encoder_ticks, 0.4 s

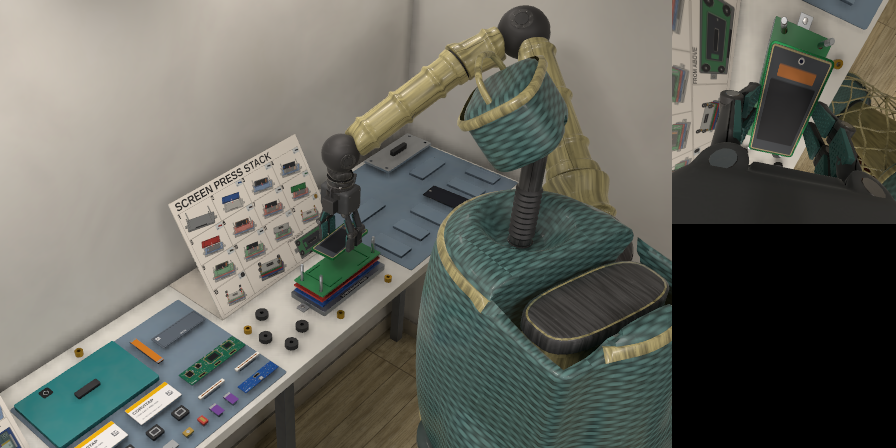R joints 124 21 57 119 112 61 152, 580 31 139, -1 -1 -100, -94 -35 1, 67. Torso joints 643. Base. Camera -717 854 1306, 68 -43 -59, -52 -85 1
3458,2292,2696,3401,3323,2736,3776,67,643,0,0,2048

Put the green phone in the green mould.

3426,2263,2659,3403,3271,2683,3835,55,643,0,0,2048
